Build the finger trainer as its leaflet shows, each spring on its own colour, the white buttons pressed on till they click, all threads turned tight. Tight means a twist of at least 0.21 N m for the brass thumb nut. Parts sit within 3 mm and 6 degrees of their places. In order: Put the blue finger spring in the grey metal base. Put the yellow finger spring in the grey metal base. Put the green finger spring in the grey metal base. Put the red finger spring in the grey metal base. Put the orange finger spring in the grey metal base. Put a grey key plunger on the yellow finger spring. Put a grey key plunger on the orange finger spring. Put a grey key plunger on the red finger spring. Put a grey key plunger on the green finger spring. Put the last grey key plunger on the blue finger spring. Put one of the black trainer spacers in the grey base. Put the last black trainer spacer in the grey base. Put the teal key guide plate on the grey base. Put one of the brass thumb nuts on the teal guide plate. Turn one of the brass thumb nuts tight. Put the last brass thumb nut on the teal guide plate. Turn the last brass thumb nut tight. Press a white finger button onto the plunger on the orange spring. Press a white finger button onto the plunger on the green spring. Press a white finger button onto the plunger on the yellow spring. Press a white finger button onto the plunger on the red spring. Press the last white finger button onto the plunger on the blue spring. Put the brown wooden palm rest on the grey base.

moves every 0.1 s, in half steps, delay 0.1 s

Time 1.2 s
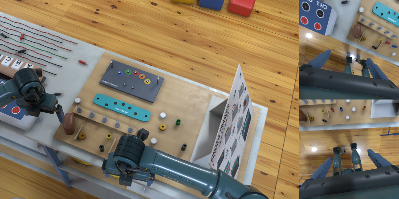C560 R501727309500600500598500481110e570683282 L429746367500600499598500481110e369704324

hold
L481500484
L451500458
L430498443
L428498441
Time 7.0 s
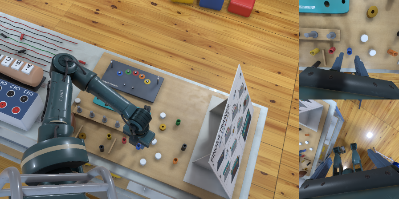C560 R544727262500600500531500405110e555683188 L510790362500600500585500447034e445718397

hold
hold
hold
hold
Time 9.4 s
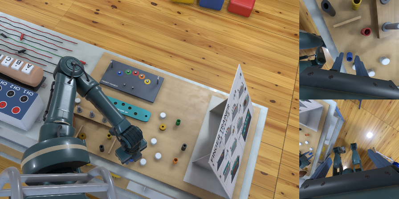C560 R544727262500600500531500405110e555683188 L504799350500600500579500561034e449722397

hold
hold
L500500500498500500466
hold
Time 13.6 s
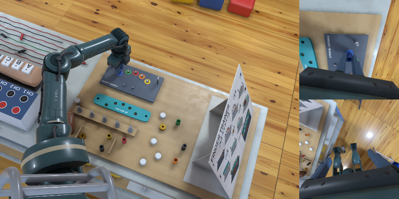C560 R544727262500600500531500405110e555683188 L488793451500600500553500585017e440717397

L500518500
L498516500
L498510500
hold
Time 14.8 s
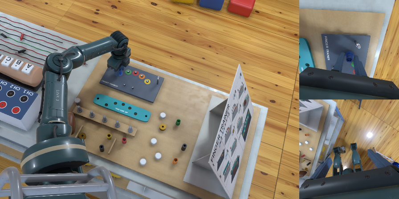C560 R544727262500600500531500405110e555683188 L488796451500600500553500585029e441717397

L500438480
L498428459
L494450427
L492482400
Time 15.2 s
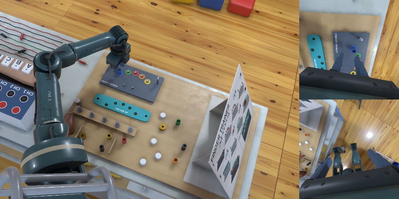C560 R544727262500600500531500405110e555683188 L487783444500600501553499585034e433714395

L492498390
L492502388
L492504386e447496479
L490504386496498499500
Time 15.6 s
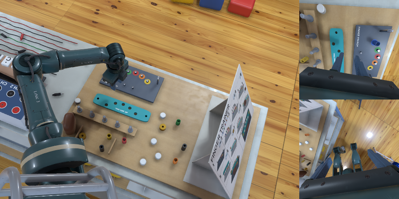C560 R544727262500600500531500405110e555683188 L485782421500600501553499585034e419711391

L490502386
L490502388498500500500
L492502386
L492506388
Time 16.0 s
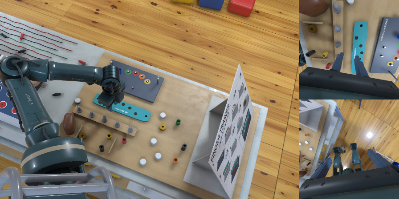C560 R544727262500600500531500405110e555683188 L483782396500600501553499585034e411710386

L491514392e496504497
L491522402496500499500
L495532436
L498538471
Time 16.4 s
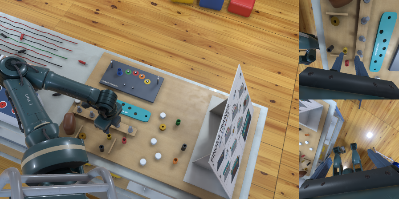C560 R544727262500600500531500405110e554683188 L482786374500600500553500585034e410710385

L500526492
L500508498
hold
hold
L498516502
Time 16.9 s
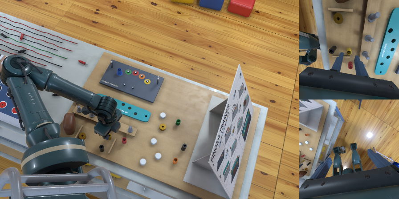C560 R544727262500600500531500405110e554683188 L481790372500600500553500585034e412710387

L496534501
L496538499
L498532500
L500522500
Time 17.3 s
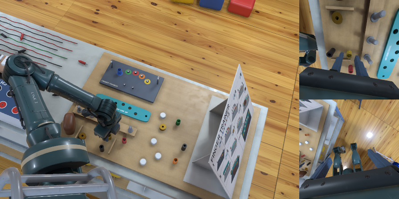C560 R544727262500600500531500405110e554683188 L481796372500600500553500585034e414710388

L500510500
L500504500
hold
hold
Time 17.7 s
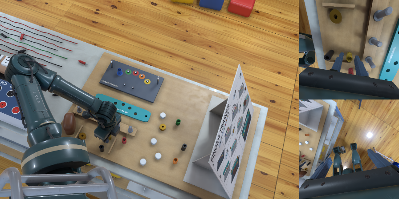C560 R544727262500600500531500405110e554683188 L481799372500600500553500585034e415710389

L500500498500500500466
hold
L500500500
hold
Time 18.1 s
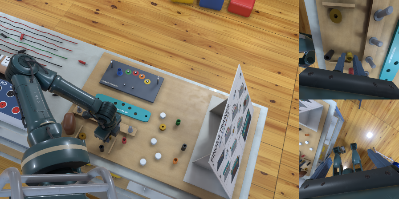C560 R544727262500600500531500405110e554683188 L481799372500600500553500585020e416710389

hold
hold
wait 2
L500482500
L501460504
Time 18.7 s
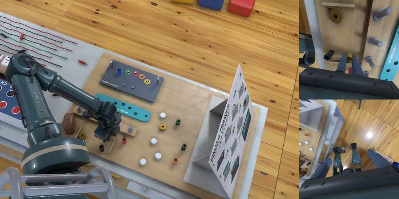C560 R544727262500600500531500405110e554683188 L481799372500600500553500585017e416710389

L511436518
L521424537
L532440562
L545464581
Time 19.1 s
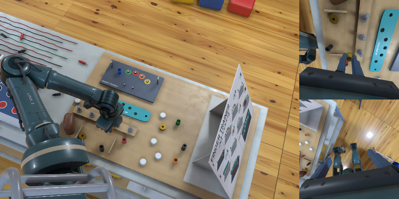C560 R544727262500600500531500405110e554683188 L484784378500600500553500585017e412709387

L553486590
L553500592502500500500
L552504594
L552506594
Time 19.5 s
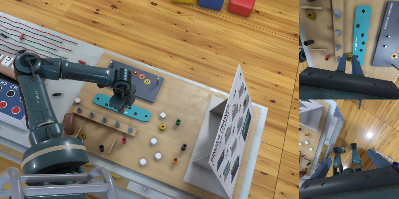C560 R544727262500600500531500405110e554683188 L495782398500600499553501585017e420711391

L552506594502500500500
L552506594
L553506592e574510517
L553506592e579506514
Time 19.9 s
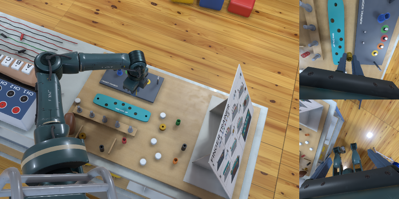C560 R544727262500600500531500405110e554683188 L507782418500600498553501585017e434715396

L552510594e584508507
L550514588
L536520564
L519524538504500501500
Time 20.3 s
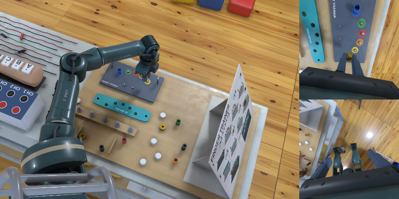C560 R544727262500600500531500405110e555683188 L518784437500600498553501585017e453717397

L506516520
hold
hold
L500500500
L500502500
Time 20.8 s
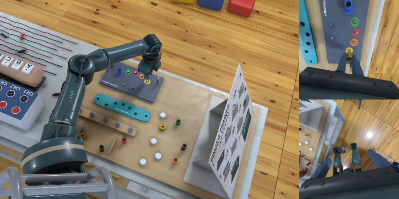C560 R544727262500600500531500405110e555683188 L520787440500600500553500585017e459719397

L500512502
L498524502
L498524502
L500520500
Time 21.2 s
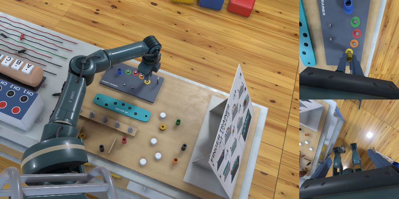C560 R544727262500600500531500405110e555683188 L519790441500600500553500585017e460720397

L500518500
L500520500
L498520500
L498516500
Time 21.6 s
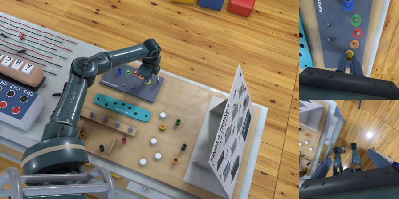C560 R544727262500600500531500405110e555683188 L520795440500600500553500585017e461721396

L498508502
hold
hold
L498508500500500502512
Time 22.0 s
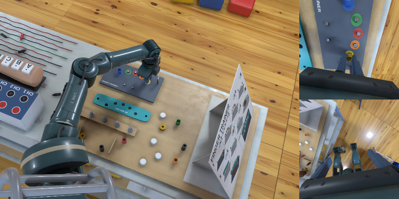C560 R544727262500600500531500405110e555683188 L520795441501600500553500585017e461722396

hold
L500502500
hold
L500494500
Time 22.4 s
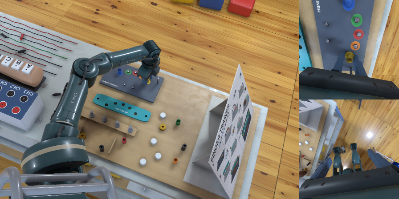C560 R544727262500600500531500405110e555683188 L519796441500600500553500585029e462722396

L502482500
L502464500500500500505
L502436498
L506420489
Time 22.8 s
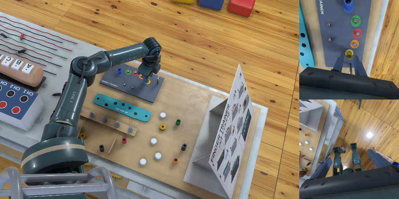C560 R544727262500600500531500405110e555683188 L519791440500600500553500585034e461721396

L526442460
L544478433500500500500
L553504419
L556516415
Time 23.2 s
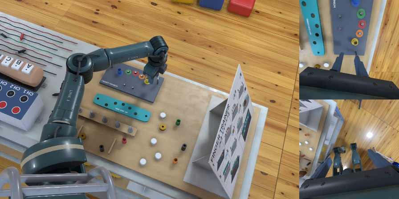C560 R544727262500600500531500405110e555683188 L526780430500600500553500585034e459717397

L556522413
L556522413e532500494
L556522413498500498500
L556520415
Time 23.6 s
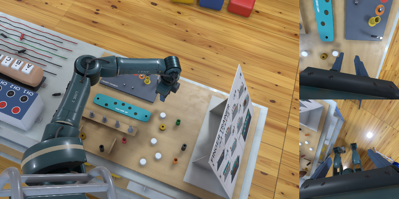C560 R544727262500600500531500405110e555683188 L539785411500600500553500585034e465718396

L554522417
L549520420
L539514439
L526510460
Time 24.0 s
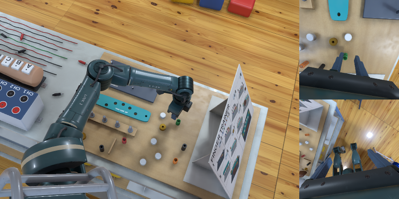C560 R544727262500600500531500405110e554683188 L550789394500600500553500585034e475720393

L512506482
hold
hold
L498516502
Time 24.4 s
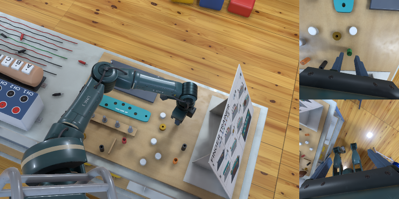C560 R544727262500600500531500405110e554683188 L552790390500600500553500585034e478721392

L496532501
L498536502
L500532500
L500522500
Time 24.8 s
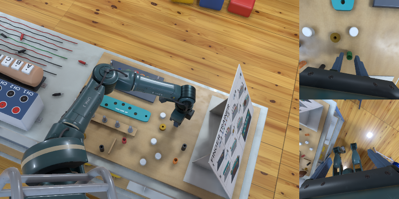C560 R544727262500600500531500405110e554683188 L552797390500600500553500585034e478723392

L500512500
hold
hold
L500500500500500500466
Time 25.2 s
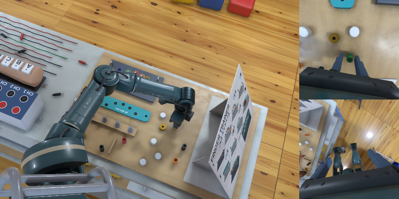C560 R544727262500600500531500405110e554683188 L552799390500600500553500585034e479724391

hold
hold
hold
hold
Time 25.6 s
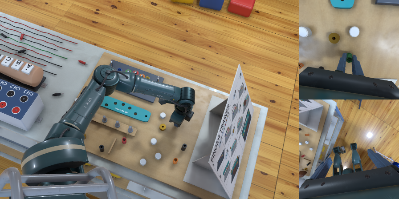C560 R544727262500600500531500405110e554683188 L552799390500600500553500585017e479724391

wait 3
L500482502
L494462507
L481442523500496500500
L465436542500494500500
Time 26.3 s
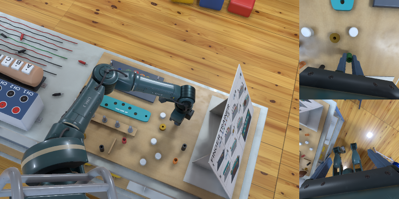C560 R544727262500600500531500405110e554683188 L551795391500600500553500585017e478723392

L447454561500494502500
L436478575500494502500
L432494582500494500500
L431502580500494500500
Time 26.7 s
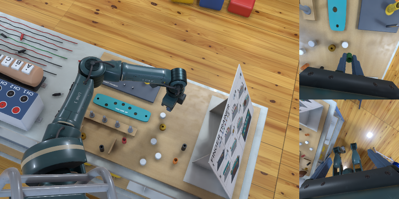C560 R544727262500600500531500405110e554683188 L541785403500600500549500587017e466719396

L431504580500494500500
L431504580500494500500e456488505
L430504582502494502500
L430502582502494502500
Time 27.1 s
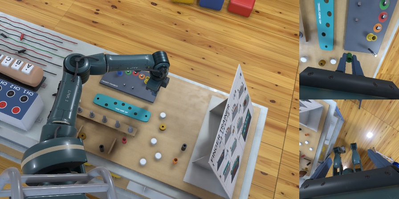C560 R544727262500600500531500405110e554683188 L525786421500600500545500589017e455717397

L428504581500494500500
L431504580500494500500
L433504580502494500500
L436504575502494500500
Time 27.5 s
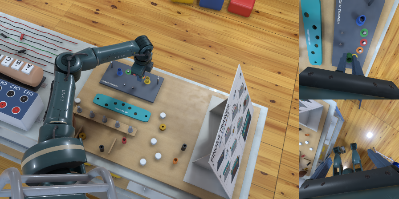C560 R544727262500600500531500405110e554683188 L510786439500600499541501591017e449717397

L450502557
L466502538500498502500
L484502517
L497500505
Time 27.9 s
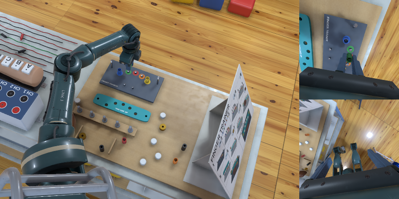C560 R544727262500600500531500405110e554683188 L498787452500600499538501593017e449718397

L500498500502500500500
L500500500
hold
L500502500
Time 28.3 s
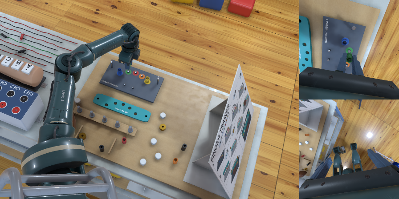C560 R544727262500600500531500405110e554683188 L498787453500600500538500593017e449718397

L500510500
L500522500
L500524500
L500520500
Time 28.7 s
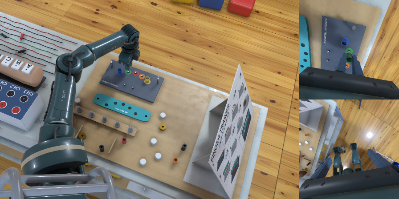C560 R544727262500600500531500405110e554683188 L498789453500600500538500593017e450719397

L500518500
L500518500
L500518500
L500516500
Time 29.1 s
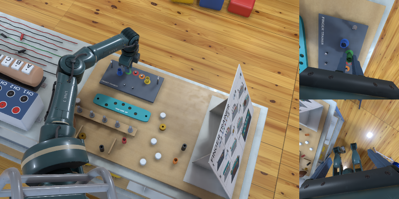C560 R544727262500600500531500405110e554683188 L498794453500600500537500593017e451720397

hold
L500502500
hold
hold
L500500500498500500512
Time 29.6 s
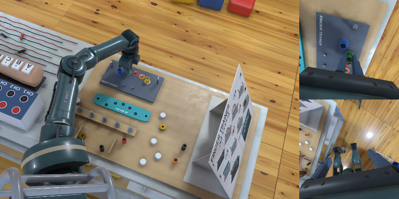C560 R544727262500600500531500405110e554683188 L498796453500600500537500593017e451721397

hold
L500500500500500500500
hold
hold
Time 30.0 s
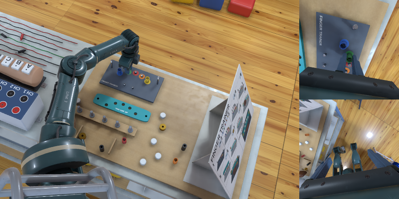C560 R544727262500600500531500405110e554683188 L498796453500600500537500593018e452721397

hold
hold
hold
L500492500500498500500
L500476500500496500500
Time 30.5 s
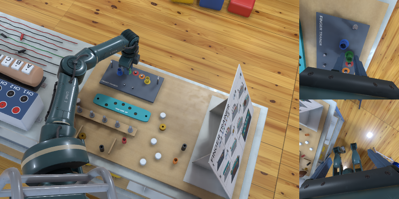C560 R544727262500600500531500405110e554683188 L498796453500600500537500593029e452721397

L502452492500488500505
L500430482500478498500
L501436455500470498500
L499468424500464500500
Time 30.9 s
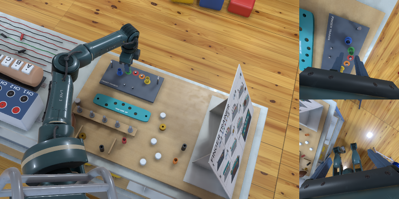C560 R544727262500600500531500405110e554683188 L498784450501600500526500597034e447717397

L499494404500462500500
L498504398500462500500
L499506394498462500500
L501508396498462498500
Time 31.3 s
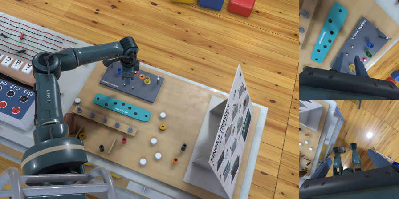C560 R544727262500600500531500405110e554683188 L498782429500600501497499600034e433715395

L499508396498462500500
L499508394496462499500
L501508396498464500500
L498508398498464500500
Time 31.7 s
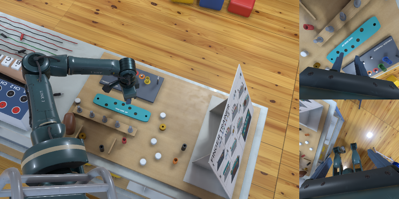C560 R544727262500600500531500405110e554683188 L497784406500600500469500595034e425713393

L499506396498462500500
L499506396498462500500
L500508398498462500500
L500510400496462499500
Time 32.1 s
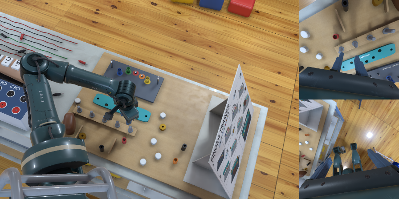C560 R544727262500600500531500405110e554683188 L497785384500600501444499583034e424713393

L498516418496466499500
L498522451498474500500
L498520477498484500500
L499510494
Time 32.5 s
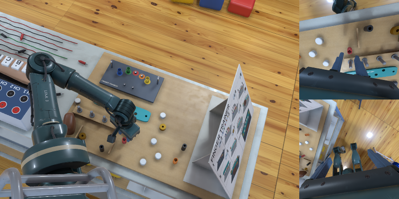C560 R544727262500600500531500405110e554683188 L497789369500600500426500568034e428714394

L500502498500500500500
hold
hold
L497516504
